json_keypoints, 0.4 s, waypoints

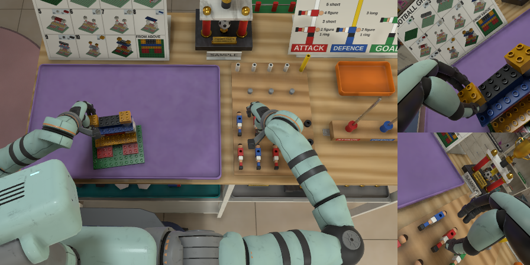R 434 -400 923, 0 0 -100, 95 30 0, 39, tips 13 13 104, 20 65 105, 5 65 105. L 428 77 935, 3 -14 -99, -99 -15 -1, 25, tips 13 -19 104, 20 -57 105, 5 -57 105. Base. Camera 19 -237 1949, 35 0 -94, 1 -100 0
{"right": {"points": [434.2, -399.9, 1043.2, 405.9, -408.6, 923.2, 462.6, -390.8, 923.2], "thumb": [12.8, 13.0, 104.4], "index": [20.0, 65.2, 105.2], "middle": [5.4, 65.0, 105.3]}, "left": {"points": [424.4, 94.2, 1053.3, 406.0, 74.1, 934.3, 450.9, 80.8, 934.9], "thumb": [12.9, -19.3, 104.5], "index": [20.2, -57.3, 105.4], "middle": [5.4, -57.4, 104.5]}, "base": [0.0, 0.0, 0.000]}

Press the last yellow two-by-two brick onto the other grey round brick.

{"right": {"points": [434.8, -399.5, 1043.0, 406.3, -408.3, 923.0, 463.3, -390.4, 923.1], "thumb": [12.8, 12.1, 104.4], "index": [20.0, 65.9, 105.2], "middle": [5.4, 64.8, 105.3]}, "left": {"points": [424.6, 94.2, 1046.1, 413.1, 75.3, 927.1, 443.4, 79.9, 927.4], "thumb": [17.7, -52.0, 91.5], "index": [17.9, -39.7, 99.6], "middle": [4.7, -42.8, 99.0]}, "base": [0.1, -0.1, 0.000]}
